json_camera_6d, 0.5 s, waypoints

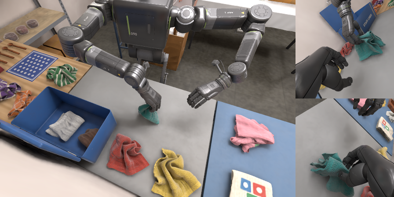R 13 28 724, -19 48 86, 92 38 -1, 12, tips 16 35 123, 21 62 125, 4 63 125, -13 59 122, -27 59 109. L 226 12 685, -34 63 70, 85 -11 52, 30, tips 15 -24 125, 21 -69 125, 4 -69 125, -13 -70 122, -28 -71 110. Base. Camera 1514, 0 -54 -84
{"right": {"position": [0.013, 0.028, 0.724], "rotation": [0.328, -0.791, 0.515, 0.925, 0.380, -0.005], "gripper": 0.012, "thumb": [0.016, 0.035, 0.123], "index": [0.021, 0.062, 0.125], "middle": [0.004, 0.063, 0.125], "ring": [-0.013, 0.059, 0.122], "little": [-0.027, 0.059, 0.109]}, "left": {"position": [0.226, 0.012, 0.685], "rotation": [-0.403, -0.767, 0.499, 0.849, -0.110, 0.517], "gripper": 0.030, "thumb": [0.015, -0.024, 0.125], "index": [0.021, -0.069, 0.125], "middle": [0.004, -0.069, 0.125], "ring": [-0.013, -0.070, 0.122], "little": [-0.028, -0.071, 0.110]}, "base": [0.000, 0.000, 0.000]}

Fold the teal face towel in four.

{"right": {"position": [0.002, 0.007, 0.694], "rotation": [0.329, -0.795, 0.510, 0.893, 0.437, 0.106], "gripper": 0.000, "thumb": [0.018, 0.061, 0.112], "index": [0.021, 0.047, 0.120], "middle": [0.005, 0.054, 0.122], "ring": [-0.012, 0.056, 0.122], "little": [-0.027, 0.058, 0.109]}, "left": {"position": [0.226, 0.012, 0.685], "rotation": [-0.403, -0.767, 0.499, 0.849, -0.110, 0.517], "gripper": 0.030, "thumb": [0.015, -0.024, 0.125], "index": [0.021, -0.070, 0.125], "middle": [0.004, -0.069, 0.125], "ring": [-0.013, -0.070, 0.122], "little": [-0.028, -0.072, 0.110]}, "base": [0.000, 0.000, 0.000]}
